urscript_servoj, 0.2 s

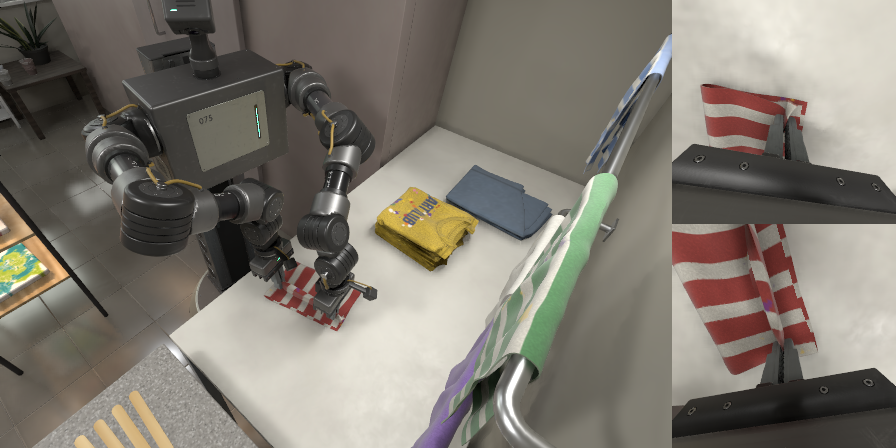R joints 103 9 -117 122 -63 -11 3, 428 -84 849, 15 5 -99, 28 -96 0, 3. L joints 98 -15 -125 55 -62 27 1, 587 -35 847, 0 0 -100, 28 -96 0, 5. Torso joints 687. Base. Camera 919 -364 1649, -50 49 -72, 67 74 4
servoj([1.7899, 0.1654, -2.0451, 2.1360, -1.0940, -0.2007, 0.0562]) # right
rq_move(247) # right
servoj([1.7141, -0.2699, -2.1800, 0.9661, -1.0908, 0.4737, 0.0188]) # left
rq_move(244) # left
set_torso([0.687])
set_base([0.000, 0.000, 0.0000])

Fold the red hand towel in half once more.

servoj([1.7899, 0.1717, -2.0467, 2.1403, -1.0935, -0.2029, 0.0535]) # right
rq_move(226) # right
servoj([1.7127, -0.2745, -2.1840, 0.9559, -1.0906, 0.4793, 0.0149]) # left
rq_move(227) # left
